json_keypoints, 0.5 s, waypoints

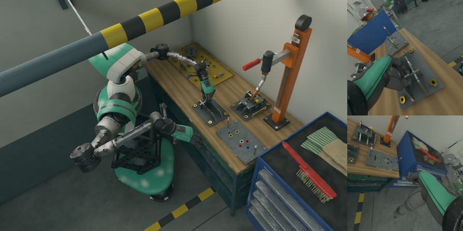R 420 -355 278, 0 0 -100, 100 0 0, 96, tips 15 -12 123, 21 106 124, 4 106 125, -13 107 122, -28 104 102. L 532 97 68, -9 -9 -99, -44 90 -4, 10, tips 17 -34 125, 24 -60 125, 7 -58 124, -10 -42 56, -22 -41 51. Base. Camera 503 -985 1217, -12 64 -76, 99 1 -15
{"right": {"points": [420.3, -355.0, 397.8, 362.2, -354.9, 277.8, 478.2, -355.0, 277.7], "thumb": [14.9, -12.0, 123.1], "index": [21.1, 105.6, 124.2], "middle": [3.9, 106.3, 125.3], "ring": [-12.6, 106.7, 121.6], "little": [-28.2, 104.3, 102.2]}, "left": {"points": [543.3, 108.7, 186.5, 525.7, 110.9, 66.9, 539.1, 83.9, 68.2], "thumb": [17.2, -34.0, 124.6], "index": [23.6, -59.8, 125.2], "middle": [7.0, -58.4, 124.4], "ring": [-9.8, -42.3, 56.3], "little": [-22.0, -41.2, 51.3]}, "base": [0.0, 0.0, 0.000]}

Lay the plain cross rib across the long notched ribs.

{"right": {"points": [420.1, -355.0, 397.8, 362.1, -354.8, 277.9, 478.1, -354.9, 277.8]}, "left": {"points": [529.9, 198.0, 229.0, 509.3, 201.2, 109.5, 534.2, 175.0, 110.0], "thumb": [15.2, -31.0, 124.6], "index": [23.6, -61.8, 125.2], "middle": [6.0, -62.4, 125.4], "ring": [-9.7, -40.1, 63.3], "little": [-21.4, -39.0, 57.7]}, "base": [0.2, 0.0, 0.000]}
